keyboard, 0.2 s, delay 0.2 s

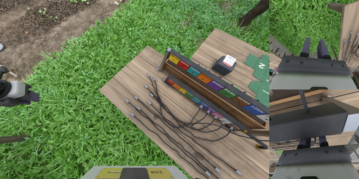R 727 522 -32, 0 100 0, 75 0 -66, 25. L -450 406 114, 0 100 0, 94 0 34, 25. Base. Head 0 69. Camera 739, 0 93 36, 100 0 0

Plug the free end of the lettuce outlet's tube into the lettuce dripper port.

R> a27 r22 s11 q1
